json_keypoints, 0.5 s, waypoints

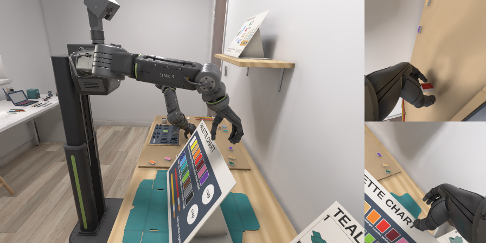R 609 -492 290, -16 1 -99, 97 21 -15, 47, tips 13 9 104, 18 69 105, 3 69 105, -11 69 102, -23 71 91. L 538 51 30, 0 51 -86, -100 1 1, 22, tips 13 -15 104, 13 -63 106, 5 -37 62, -8 -33 55, -18 -33 50. Base. Camera 478 -1075 563, 0 93 -36, 100 1 3
{"right": {"points": [628.2, -492.8, 408.4, 577.2, -499.0, 295.0, 641.5, -485.2, 284.8], "thumb": [12.6, 9.4, 104.5], "index": [17.7, 68.7, 105.2], "middle": [3.4, 68.5, 105.2], "ring": [-10.5, 68.8, 102.1], "little": [-23.0, 70.8, 91.5]}, "left": {"points": [537.8, -10.4, 132.8, 516.7, 51.5, 30.0, 558.8, 51.1, 29.7], "thumb": [12.6, -15.3, 104.1], "index": [12.8, -63.5, 105.5], "middle": [5.0, -36.6, 61.8], "ring": [-7.9, -33.3, 55.3], "little": [-17.8, -32.9, 50.2]}, "base": [0.0, 0.0, 0.000]}

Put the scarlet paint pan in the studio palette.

{"right": {"points": [628.0, -492.3, 408.9, 577.0, -498.5, 295.5, 641.2, -484.7, 285.3], "thumb": [12.5, 9.7, 104.5], "index": [17.6, 68.8, 105.1], "middle": [3.5, 68.7, 105.2], "ring": [-10.5, 69.4, 101.7], "little": [-22.7, 70.3, 91.4]}, "left": {"points": [541.8, -24.2, 124.6, 521.2, 53.0, 32.6, 563.3, 52.9, 32.7], "index": [12.7, -63.3, 105.5], "middle": [4.9, -37.0, 61.7], "little": [-17.7, -32.9, 50.2]}}
